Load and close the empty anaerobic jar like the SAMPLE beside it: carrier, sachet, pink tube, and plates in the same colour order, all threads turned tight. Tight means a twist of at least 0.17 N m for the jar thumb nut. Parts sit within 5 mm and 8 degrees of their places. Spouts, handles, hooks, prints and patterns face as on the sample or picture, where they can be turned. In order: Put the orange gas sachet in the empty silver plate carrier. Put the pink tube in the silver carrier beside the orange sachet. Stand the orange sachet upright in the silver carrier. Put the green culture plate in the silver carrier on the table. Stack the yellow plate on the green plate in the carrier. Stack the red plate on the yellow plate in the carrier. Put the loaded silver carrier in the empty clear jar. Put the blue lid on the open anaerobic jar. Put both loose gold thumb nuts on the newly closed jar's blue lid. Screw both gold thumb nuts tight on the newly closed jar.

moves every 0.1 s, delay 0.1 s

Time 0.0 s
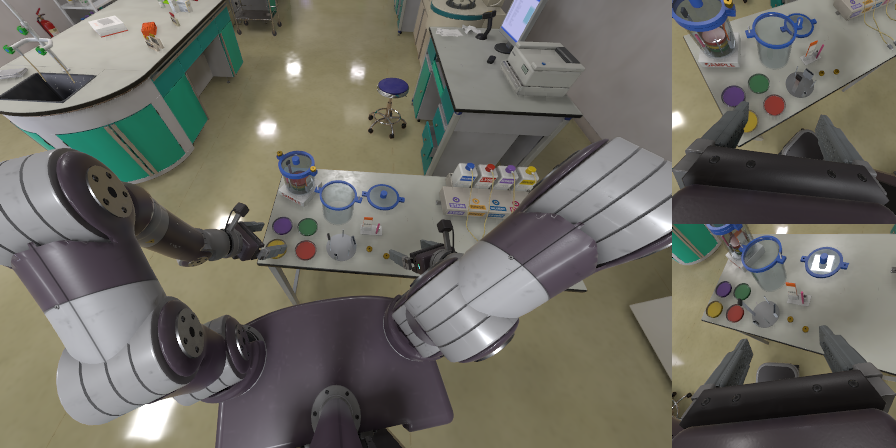C557 R549654327470573562593509534094e556544284 L451653335546573550572501431094e434546284

hold
R500497500 L500497500
R500491500e500491500 L500490500e500491500
R500482499e500483500 L500482499e500483500
R500475499e498476499 L500476499e501477498
R500473499e496474497 L500473499e501475497
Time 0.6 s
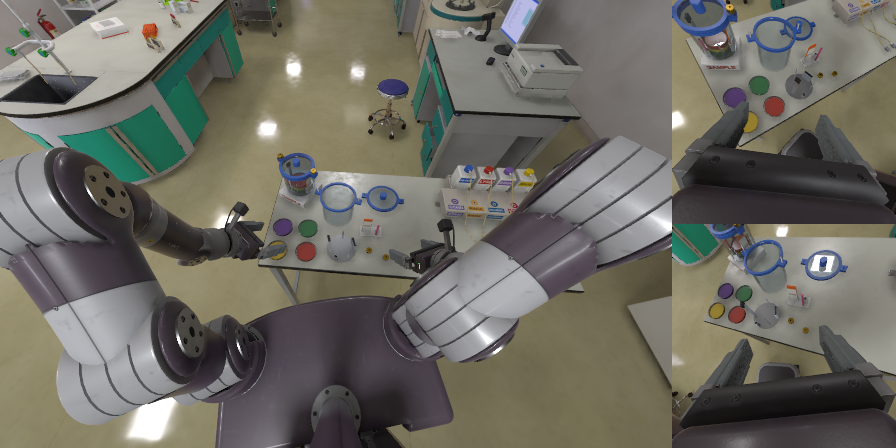C557 R549653327470573562593509534094e555543283 L451652335547573550572501431094e434545283

R500474500e497475498 L500474500e501475498
R500476500e500477500 L500476500e500477500
R499477500e501477501 L500477500e500478500
R500480500e504480502 L500481500e498480503
R500488499e507487504 L499488499e497486506
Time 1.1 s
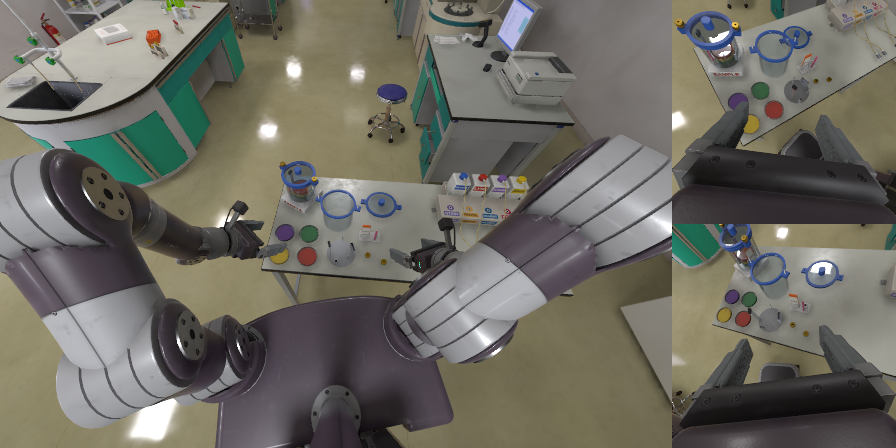C557 R549653327470573562593509535094e555544283 L451652335547573550572501431094e434546283

hold
R500499500 L500499500
hold
hold
hold
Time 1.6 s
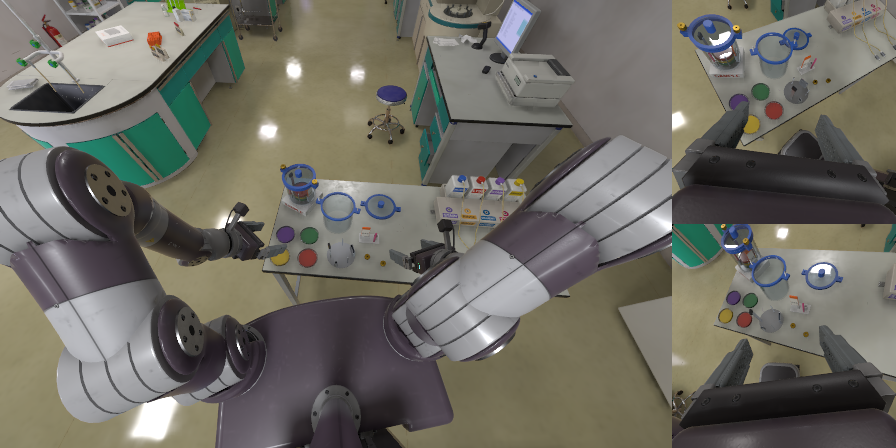C557 R549654327470573562593509535094e556544284 L451653335547573550572501431094e434545284

B500498499
B501490495
B501478489
B502466484
B502456479
B503447474
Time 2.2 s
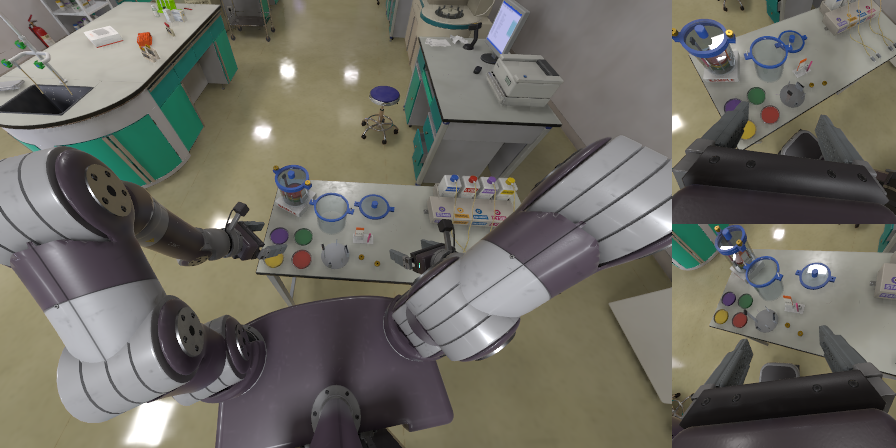C557 R550653328471573562594508534094e562544285 L453653336547573550572501431094e440545286

B503440470
B503436469
L499499499 B502435468
B502436468
B503439470
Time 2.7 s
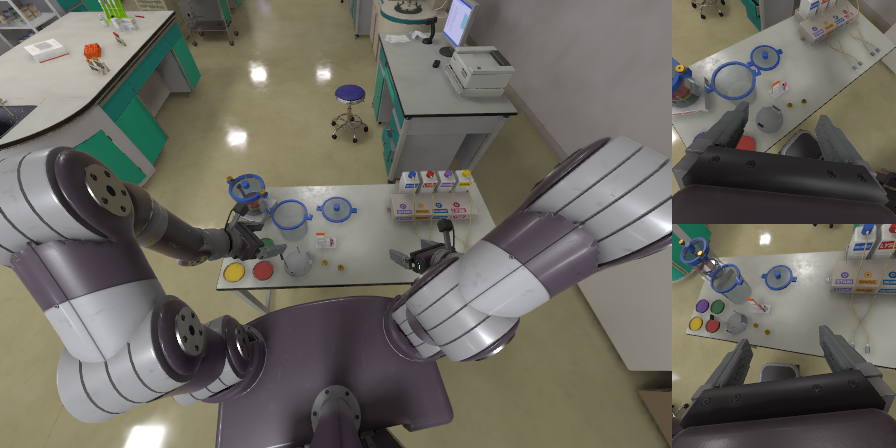C558 R549654327470573562593509534094e559544284 L451653335547573550572501431094e437545285

B503445473
B502453477
B502463482
B502474487
B501486493
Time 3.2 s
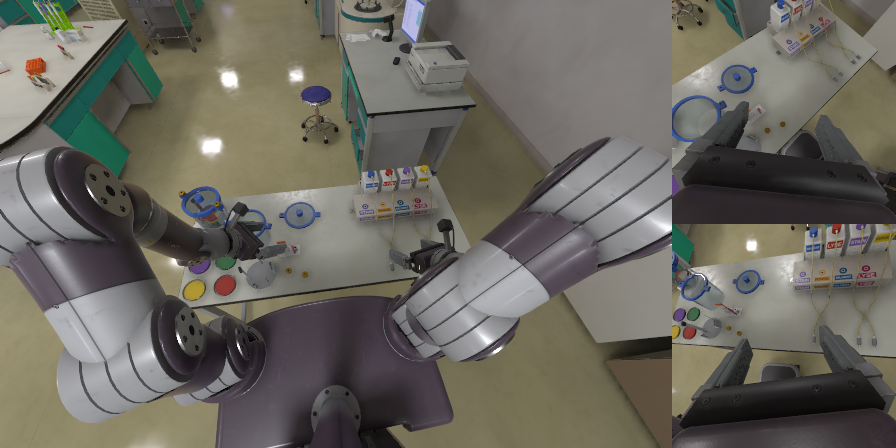C557 R548654327470573562593509535094e553543283 L450652335546573550572501431094e431545284

hold
hold
hold
hold
hold
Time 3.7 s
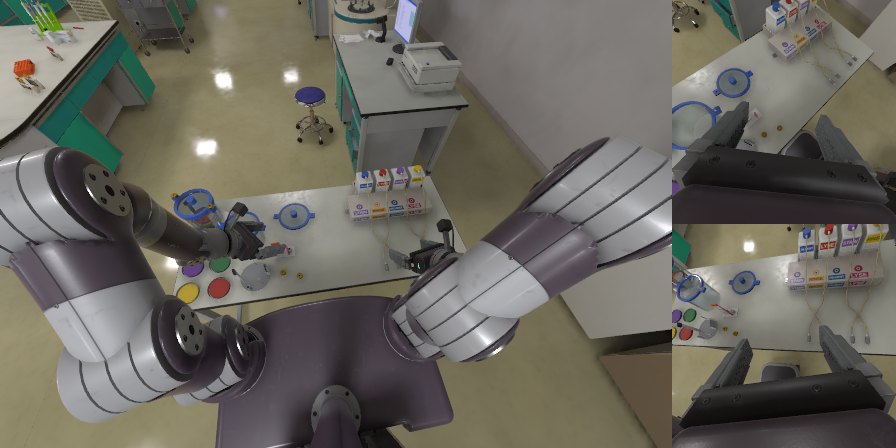C557 R549653327471573562593509535094e557544284 L452652335547573550572501431094e435545284

hold
hold
hold
R498499499
hold
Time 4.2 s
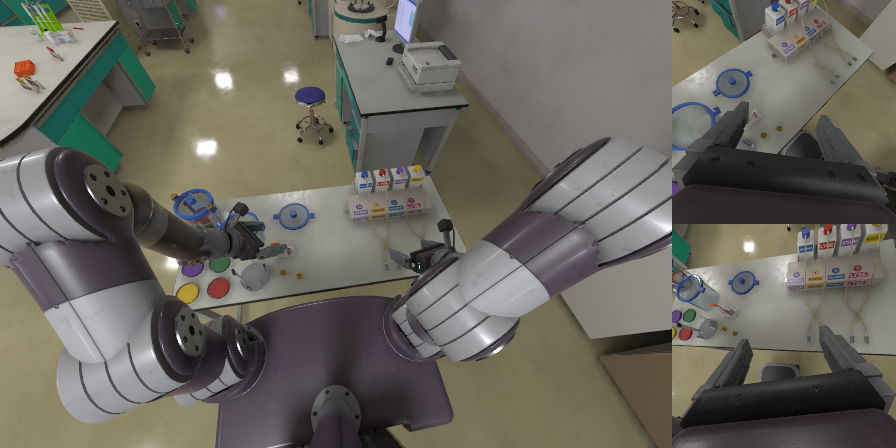C557 R549654327470573562593509535094e556543284 L451652335546573550572501431094e434545284

R499500500 L498500500
R495502502500498500500 L494501502500499500500
R487505505500496500500 L486504504501497499500
R476508508501492500500 L475507507501494499500
R466511511501489499500 L464510510501492499500
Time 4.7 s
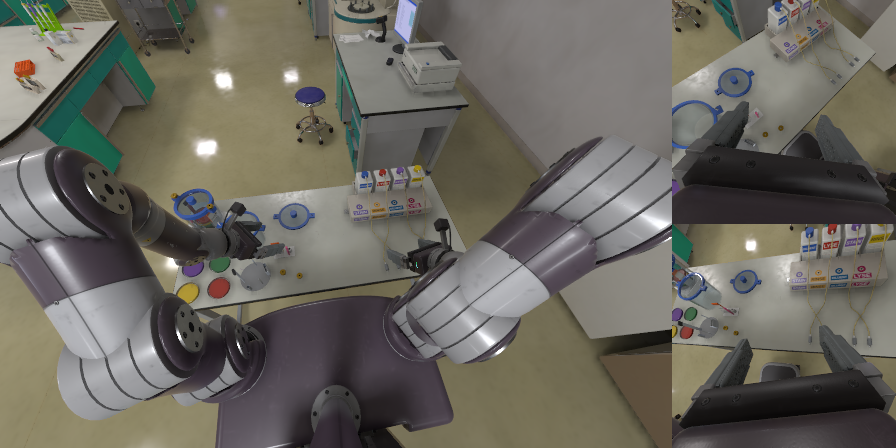C557 R545655329468573560592509538094e555545287 L447654337546572552574501433094e429547286

R457515514501487499500 L454513513502490498500
R451517516502485500500e485518534 L448515514503489498500
R449518517502484500500 L445516515503488499500
R450519517502484500500 L446515516502488499500
R450518517502484500500 L446515516502488499500
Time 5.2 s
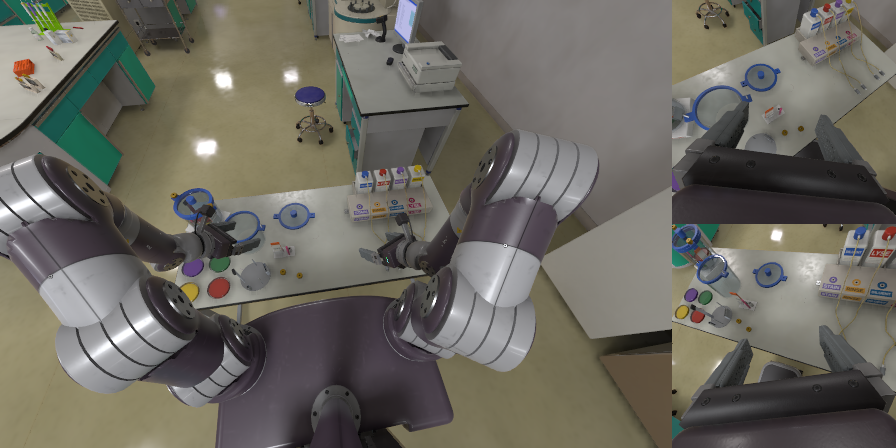C557 R522663337454572552579507560094e546554303 L423660344538569562585500448094e414556291

R450518516502484500500 L445515515503487499500
R450518516502484500500 L445515514503487499500
R450518516502484501500 L446516514503487500500
R450518516501484501500 L447519514503488500500
R450518517501484501460 L449522514503488500500
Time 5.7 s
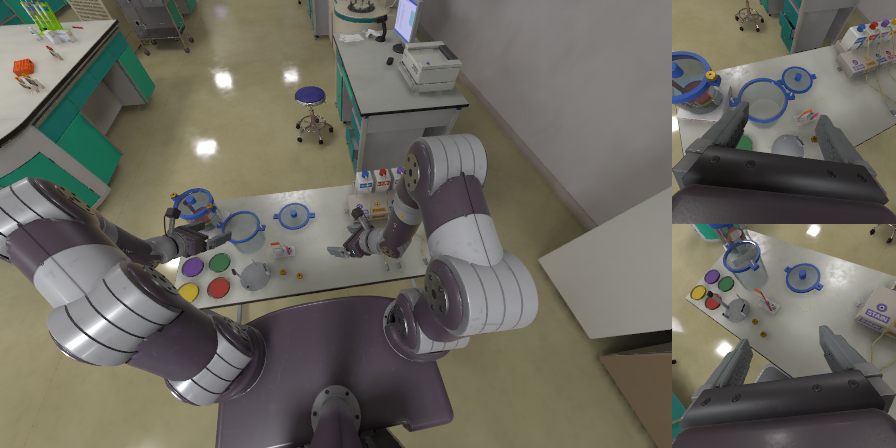C557 R492674347440571537557505582094e530565316 L392670353524564573595500469094e399569293

R451518517502484501460 L452525513504487500500
R451518516502483501460 L456527511504487500500
R452518516502483501480 L465525508503489500500
R453520516502484501500 L474521506502492500500
R455523516502484502500 L484515504501494501500
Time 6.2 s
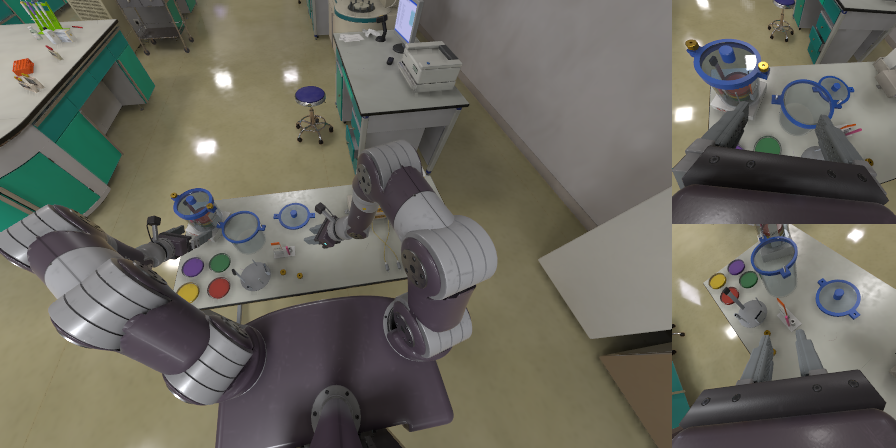C557 R469684355432570521533503594034e515578326 L373683358512560579599499486094e389586295

R456526515502483502500 L492509502
R459530514501483501500 L498503501
R462534513501484501500
R465537512502484502500
R469537510502485502500
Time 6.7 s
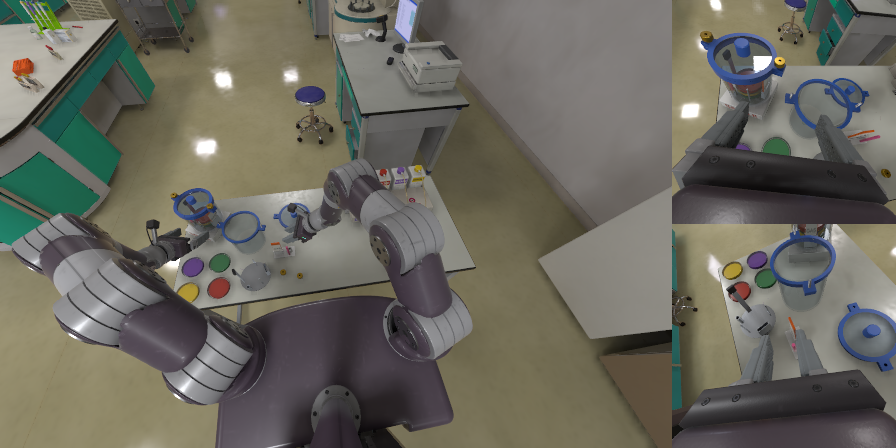C558 R446700362427568501503502600034e504601335 L369687359508560579599500490094e388589295

R477533508502488501500
R484526506501491501500
R490517504501494501500
R495510503501497501500
R499504501
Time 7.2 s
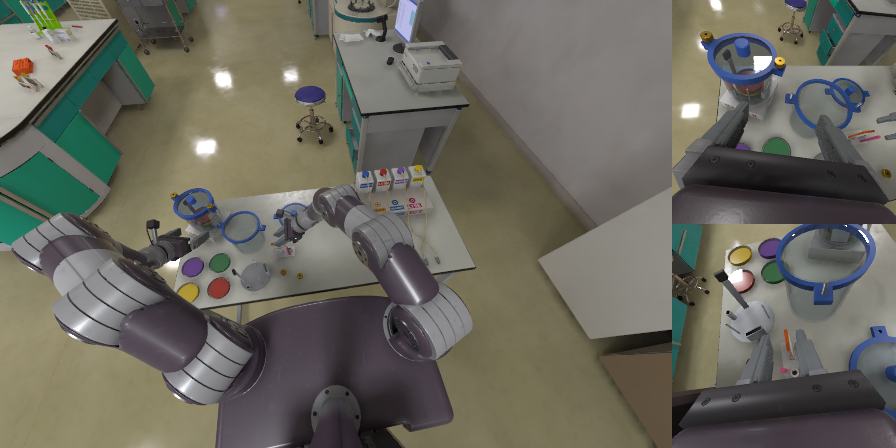C558 R436714366427567488485500599034e500620337 L369687359508560579599500490094e388588295

R501501500
R502500500500500500500
hold
hold
hold
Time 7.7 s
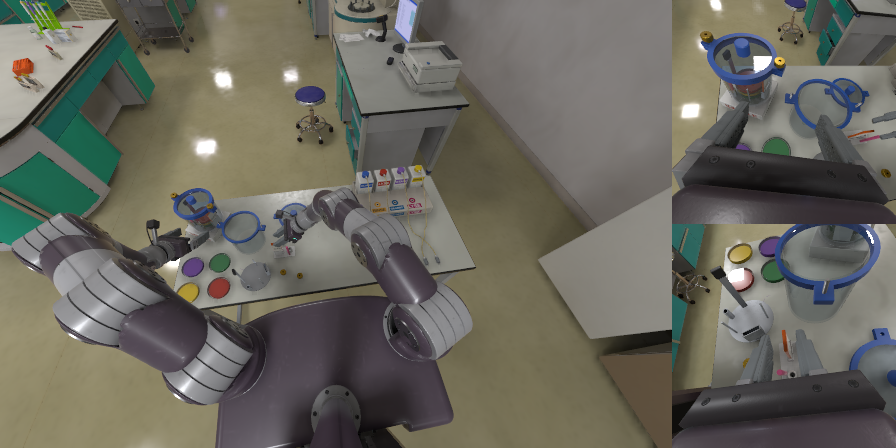C558 R435715366427567488484500599034e500621337 L369687359508560580599500489094e388589295

R501498499
hold
L502497498
hold
hold
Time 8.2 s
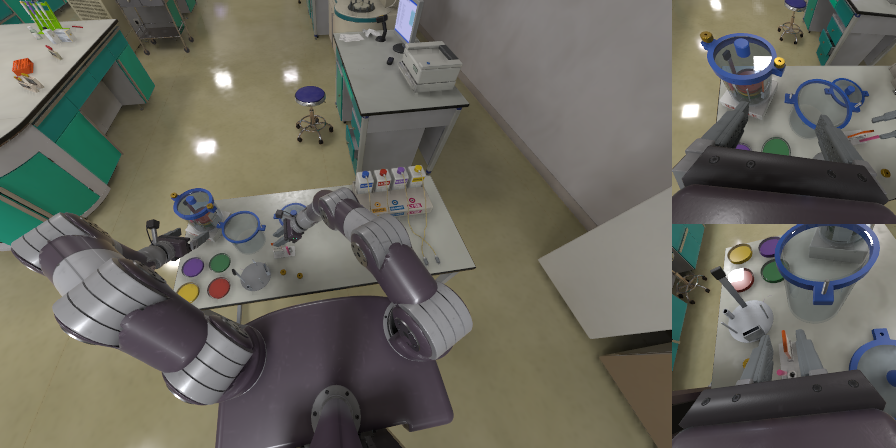C558 R435715366427567488484500599034e500620337 L369686358508560580599500489094e388588295

L502499499
hold
R501500499
R499504498
R496509498
R494514498501501501500
R493517497
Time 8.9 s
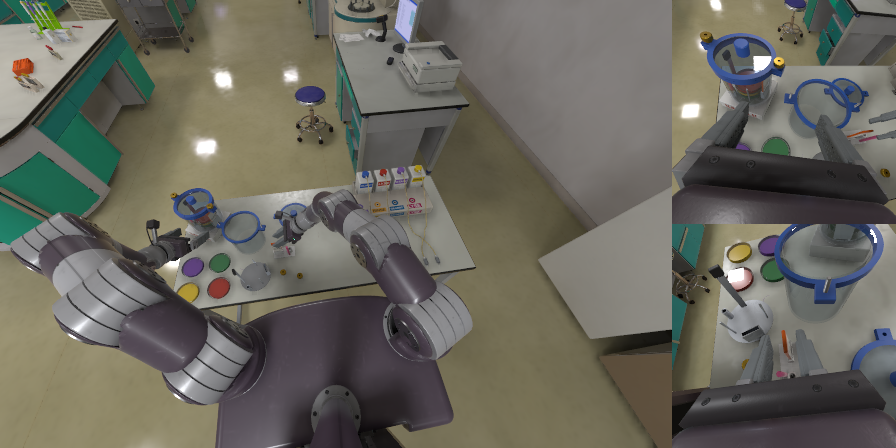C558 R434718366427567488484500599034e499625337 L370686358508560580599500489094e388588295

R495516497
R496512498
R499506498
R500501499
R501500499
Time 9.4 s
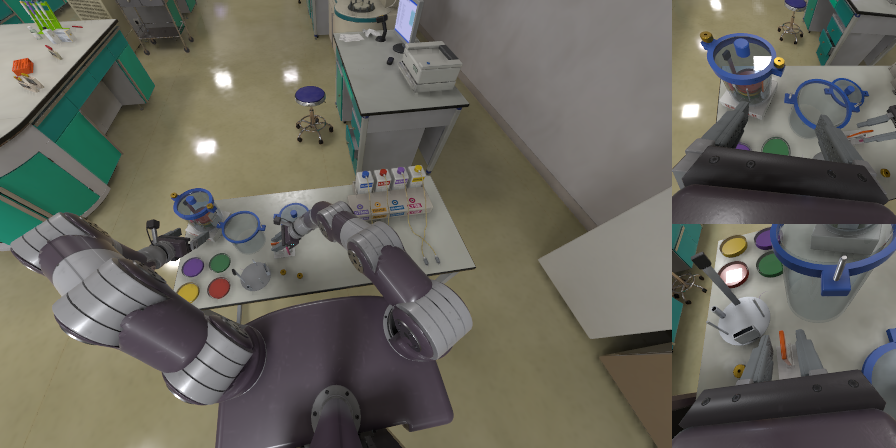C558 R431724365426567489485500599034e499632335 L370686358508560579599500489094e389588295

R501499499500500500473
hold
hold
hold
hold
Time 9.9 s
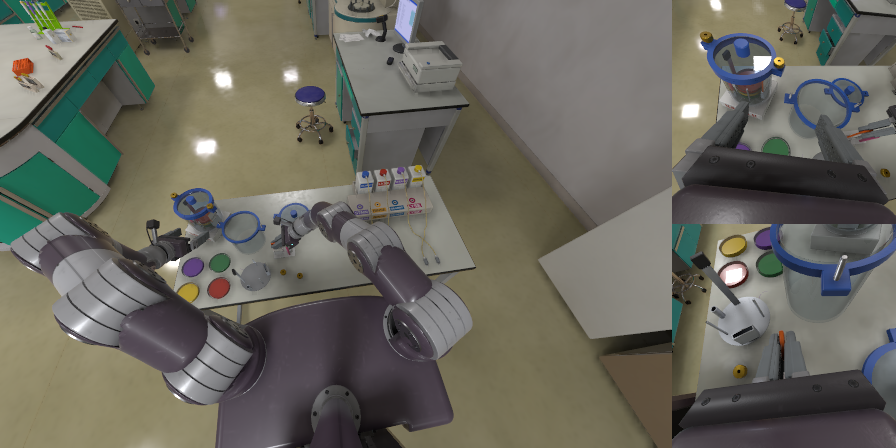C558 R431724365426567489485500599010e498632335 L370686358508560580599500489094e388588295

R501499499500500500497
R501499499500500500497
R501499499500500500497
R502499499500500500497
R502499499500500500497
R501499499500500500497
R501499499500500500525
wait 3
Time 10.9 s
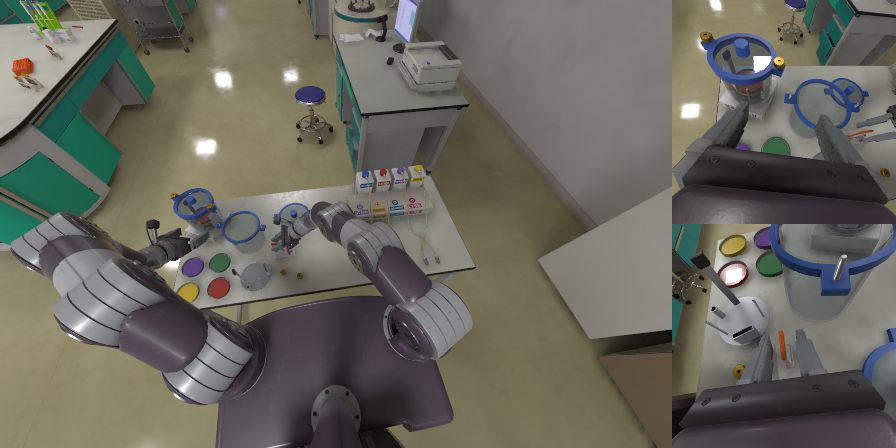C558 R431724365426567489485500599035e498632335 L370686358508560580599500489094e388588295

R501496499
R501492499
R502485499
R504478499
R506477499
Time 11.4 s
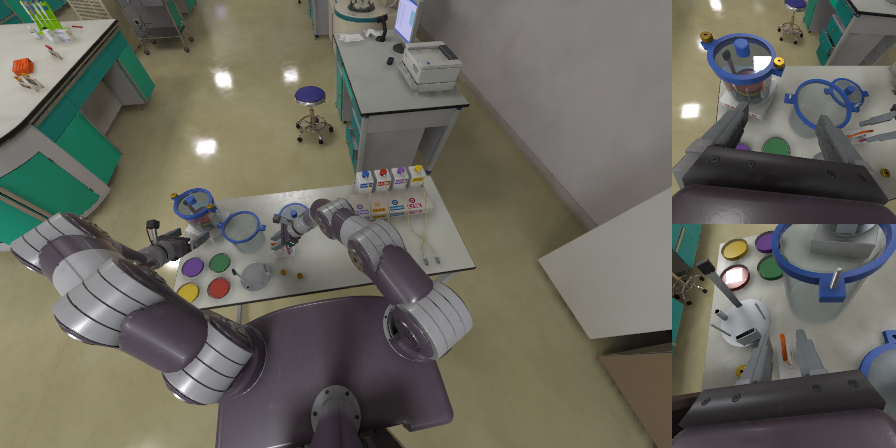C558 R432719365426567489485500599035e498626336 L370686358508560580599500489094e389588295

R508481499
R509488499
R508496499
R506500499
hold
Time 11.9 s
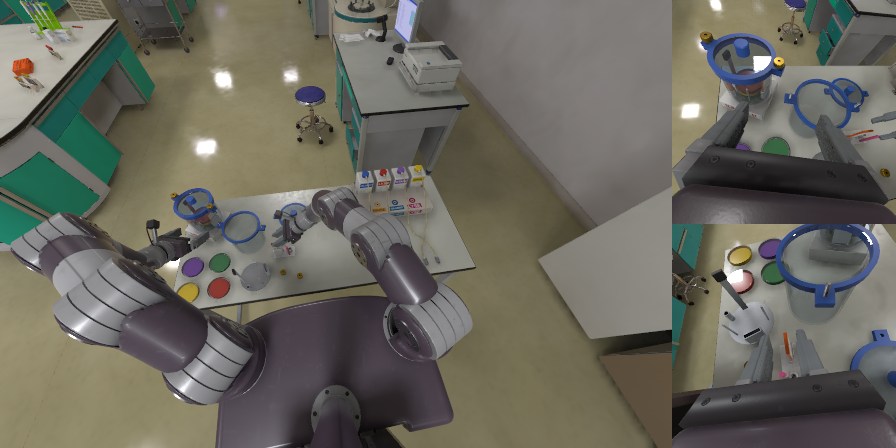C558 R435714366426567489485500599035e500620337 L370686358508560580599500489094e388588295

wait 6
R502498499
hold
hold
hold
R500504499
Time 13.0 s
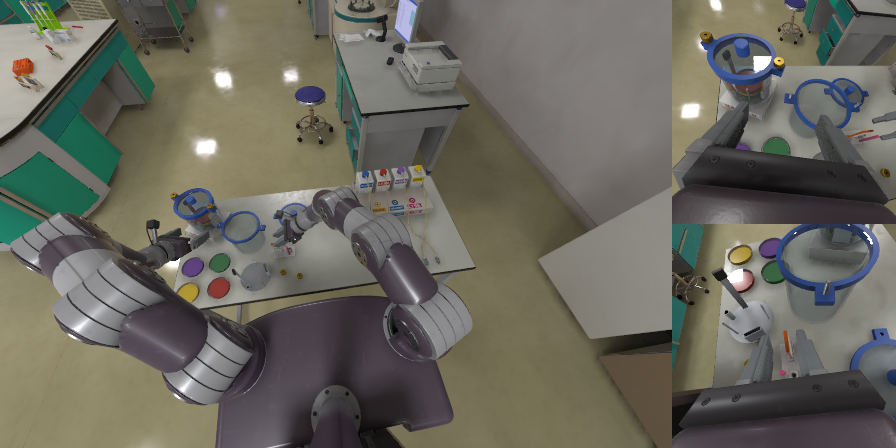C558 R435714366426567489485500599035e500619337 L370686358508560580599500489094e388588295

R497510498
R495516498
R493518498
R494516498
R496512498
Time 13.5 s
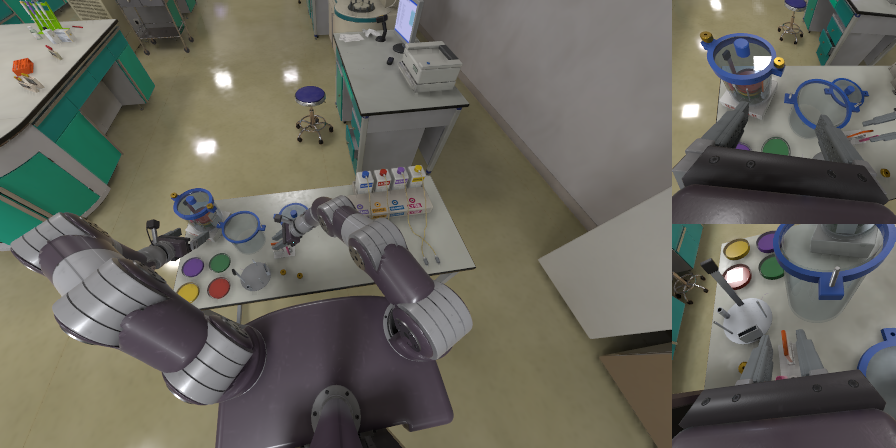C558 R432722365427567488485500599035e499629336 L370686358508560579599500490094e389588295

R499506499
R501503499
hold
hold
R501499499500500500472
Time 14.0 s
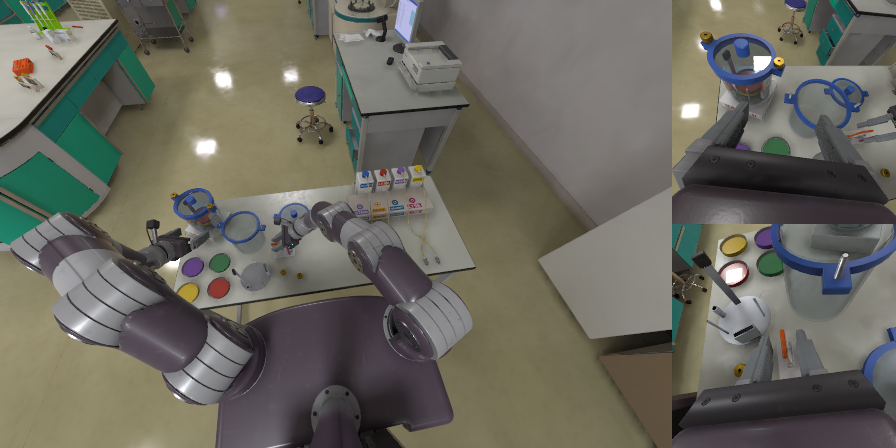C558 R432724365426567489485500599035e499632335 L370686358508560580599500489094e388588295

hold
hold
hold
hold
hold
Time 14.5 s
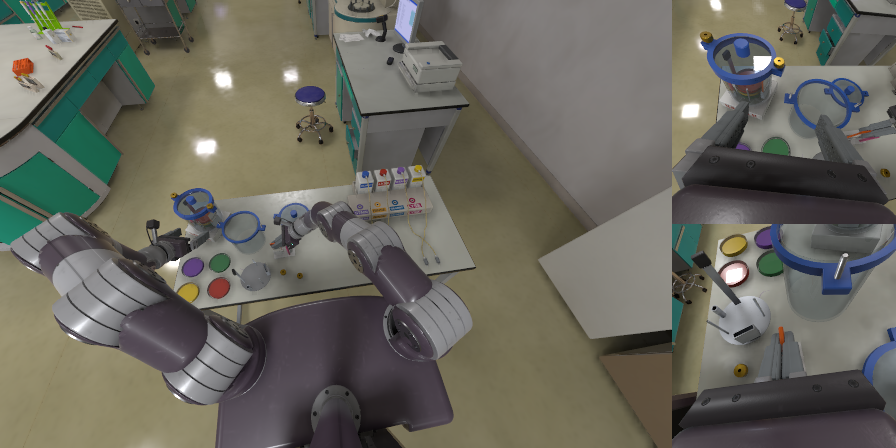C558 R432724365426567489485500599006e499632335 L370686358508560580599500489094e388588295

R501492499
R501485499
R501475499
R501471498500500499500
R501473497500502498500
R500480496500505496500
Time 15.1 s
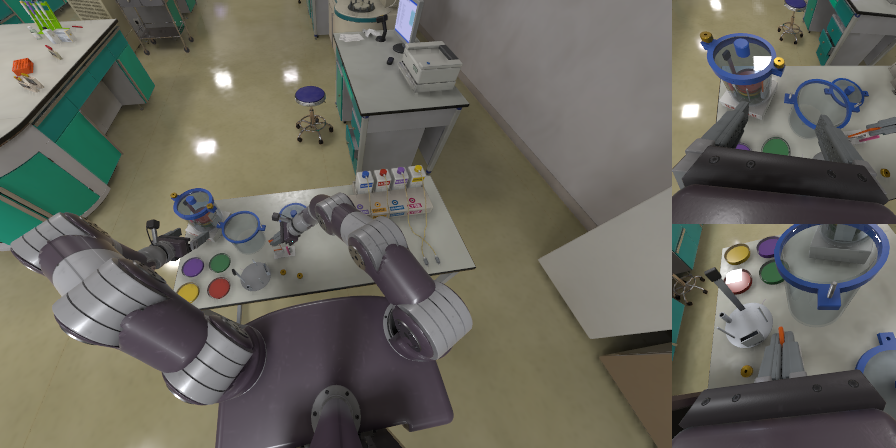C558 R431714365427567490486500599006e497619336 L370686358508560580599500489094e388588295

R499487494501508493500
R499491493501511490500
R499494492500514488500
R499496491500515488500
R499497490499515488500
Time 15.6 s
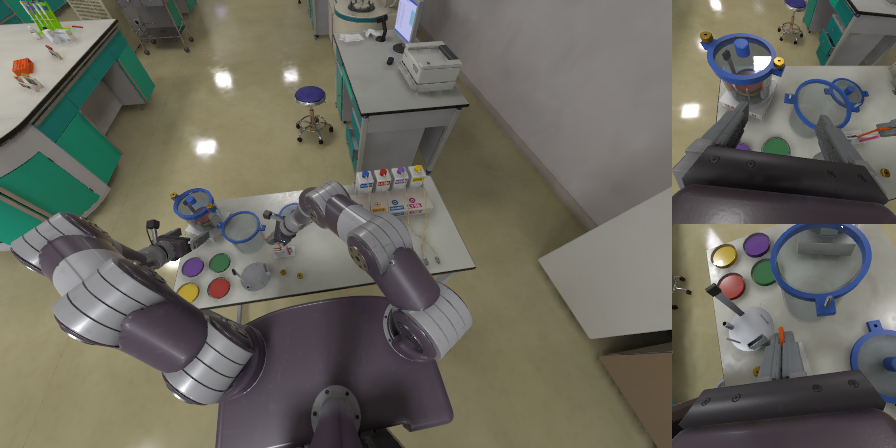C558 R430709362437578503505500600006e491606329 L370686358508560580599500489094e388588295

R499498490499515489500
R499498490498516490500
R499499489498517491500
R498499488498517492500
R498499488498518493500
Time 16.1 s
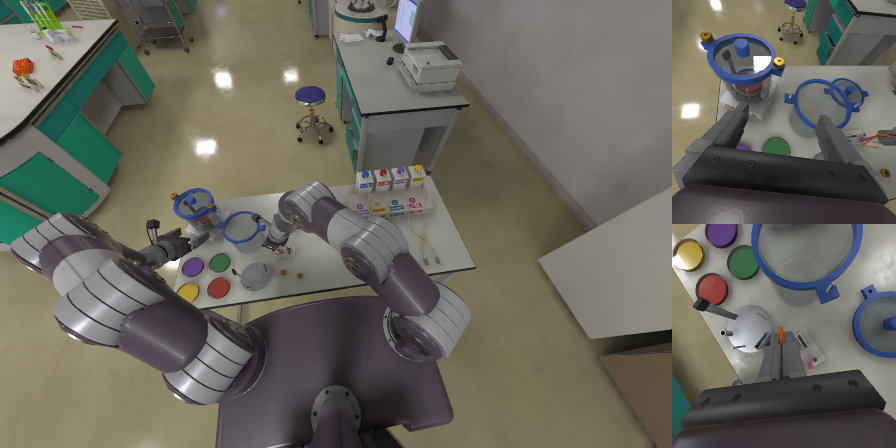C557 R429709357456588515533500594006e482599322 L370686359508560579599500489094e389588295

R498499487498519495500
R497500487499519498500
R497500488501518500500
R497500489502516502500
R497500490504515505500
